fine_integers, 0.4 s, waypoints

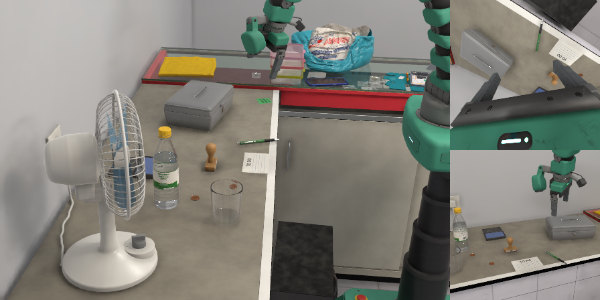R 601 27 258, 23 -15 -96, -60 76 -26, 110. Camera 553 1783 841, 8 -89 -44, -100 -10 2
60069,2690,25823,-9907,27837,-3266,11000

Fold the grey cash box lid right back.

68188,-9462,17993,-14877,24030,-4973,11000
